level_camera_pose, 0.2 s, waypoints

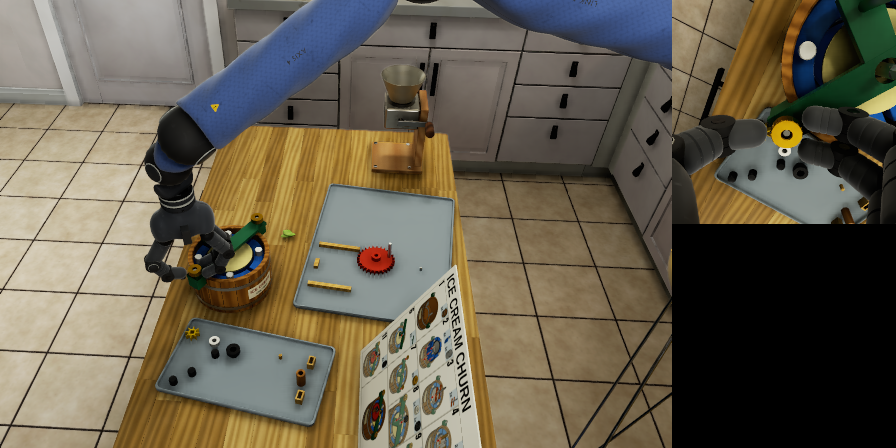R -263 834 773, 1 100 -1, 94 0 35, 26, tips 0 -25 159, 15 23 160, -15 23 160. Base. Camera 947, 1 67 74, 100 -1 0
R434708443501600499594500535026t500500500i500500500m500500500 B500500500

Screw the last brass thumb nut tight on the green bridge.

R434708443500600500572500570026
